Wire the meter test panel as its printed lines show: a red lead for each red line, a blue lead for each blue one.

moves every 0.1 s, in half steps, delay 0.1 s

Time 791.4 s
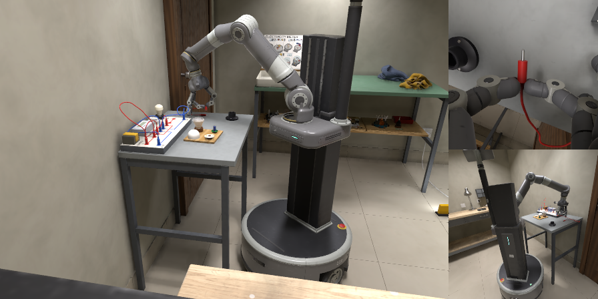C523 R474634706526596495404527508004t500484658i530595675m500511660r470595676e522529646

R497500459524572494500
R494500459524572494500e487512446
R493500460523570495500e484516446
R488500462524570496500
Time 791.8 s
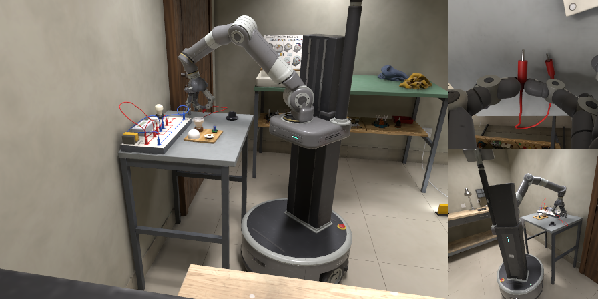C523 R473634696529596497430523568004t500484658i530595676m500511660r470595676e518532632

R488500462526572495500
R485500461526572495500
R484502463526570495500
R485504467524562496500
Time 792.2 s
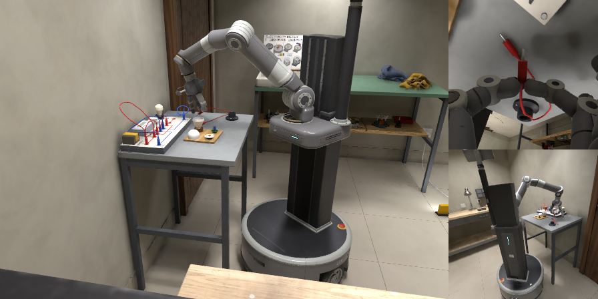C523 R470634688531595499472510595004t500484658i530595676m500511660r470595676e515535624

R485506470523554498500
R489518477516542499500
R492530486510526499500
R496528496504512499500
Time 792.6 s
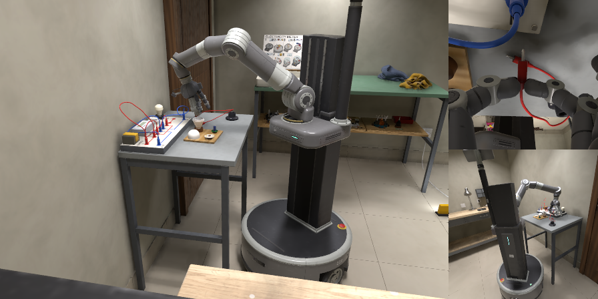C523 R467637681534594501516493598004t500484658i530595676m500511660r470595676e510543614

R497520497501504501500
R500510500i500500501m500484490
hold
R500500500500500500500
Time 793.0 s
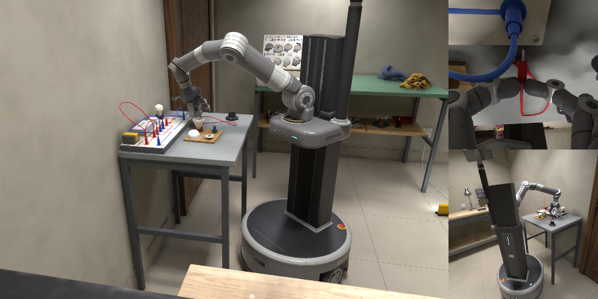C523 R466641681533594501520492598004t500484658i530595676m500511660r470595676e510545614

hold
hold
R496498501
R489496503
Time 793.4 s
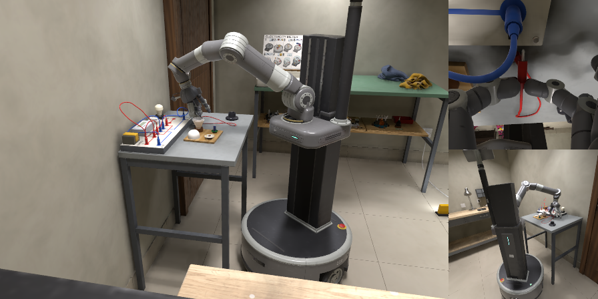C523 R466641681533594501520492598004t500484658i530595676m500511660r470595676e510545614

R484496504501502499500
R483496505
R483490502500500500500
R482484501
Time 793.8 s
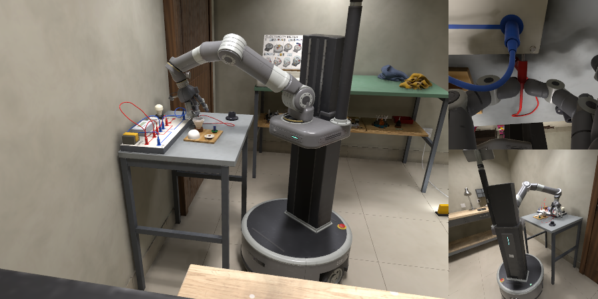C523 R463640682534594502521491597004t500484658i530595676m500511660r470595676e508547615

R477480502
R474484502
R473488504
R473492504
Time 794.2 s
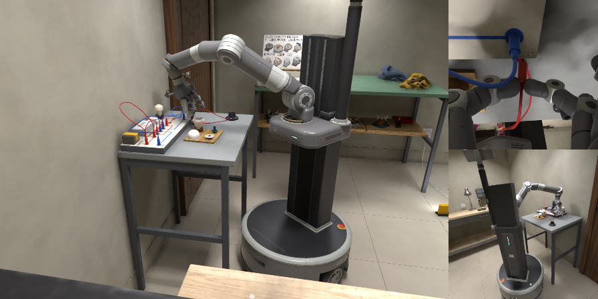C523 R458636682534594502520491597004t500484658i530595676m500511660r470595676e507547617

R477496505
R484500504
R491500503
hold
